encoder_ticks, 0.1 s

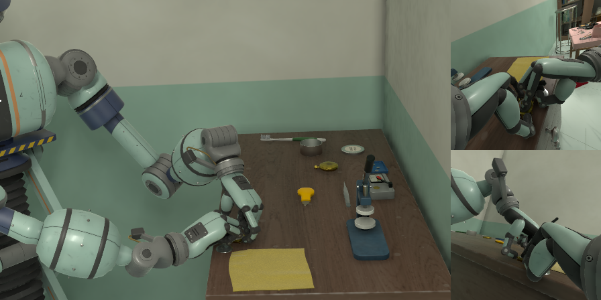R joints 72 -5 -108 47 -142 -33 -114, 569 272 11, -9 82 -57, 40 55 73, 0, tips 21 44 80, 17 51 125, 6 44 75, -10 40 66. L joints 24 24 -1 107 34 -89 17, 573 277 -1, 0 -24 -97, -100 -1 1, 27, tips 15 -19 107, 17 -76 108, 6 -45 63, -11 -43 56. Torso joints 302. Camera 1538 -554 680, -71 61 -35, 66 75 -6
2864,1987,824,2582,427,1675,746,0,21,44,80,17,51,125,6,44,75,-10,40,66,2319,2324,2034,3264,2432,1034,2239,27,15,-19,107,17,-76,108,6,-45,63,-11,-43,56,302

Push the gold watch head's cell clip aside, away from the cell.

2857,1977,816,2565,424,1673,749,0,21,45,80,18,47,124,6,43,75,-10,40,66,2321,2324,2034,3261,2433,1034,2238,12,16,-27,104,18,-67,105,6,-45,63,-11,-43,56,301
